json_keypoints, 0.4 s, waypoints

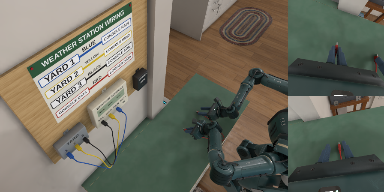R 520 59 49, 81 10 -57, 12 -99 -1, 38. L 508 242 62, 66 6 -75, 8 -100 -1, 8. Base. Camera 254 954 1304, 40 -48 -79, -77 -63 -1
{"right": {"points": [422.6, 46.5, 117.9, 516.6, 87.3, 49.2, 523.4, 30.0, 48.7]}, "left": {"points": [428.4, 234.7, 152.1, 508.9, 228.2, 62.3, 506.7, 255.8, 62.5]}, "base": [0.0, 0.0, 0.000]}

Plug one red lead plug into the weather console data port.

{"right": {"points": [425.4, 53.0, 111.3, 520.0, 92.8, 42.9, 526.6, 35.5, 42.9]}, "left": {"points": [422.2, 254.3, 142.3, 510.4, 244.1, 60.9, 510.6, 264.1, 61.1]}, "base": [0.0, 0.2, 0.000]}
